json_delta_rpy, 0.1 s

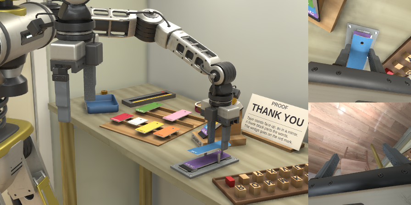R 351 -305 329, 0 0 -100, 0 100 0, 110. L 560 223 57, 0 0 -100, 78 -63 0, 44. Base. Camera 674 -1071 608, -22 92 -32, 97 23 1

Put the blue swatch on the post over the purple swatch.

{"left": {"position": {"x": -0.1, "y": 0.3, "z": -2.9}}}
